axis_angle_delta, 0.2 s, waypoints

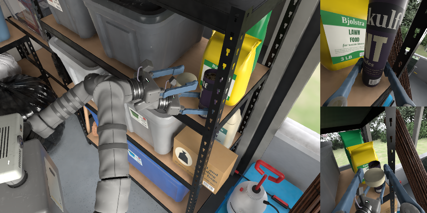R 634 -38 1583, 98 7 -17, 7 -100 0, 65. L 746 -29 1398, 93 -30 -20, -31 -95 0, 62. Camera 323 -551 2138, 26 60 -76, 92 -40 0

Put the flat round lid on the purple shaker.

right position: 0.0 0.0 0.0; gripper: 5.5
left gripper: 5.4
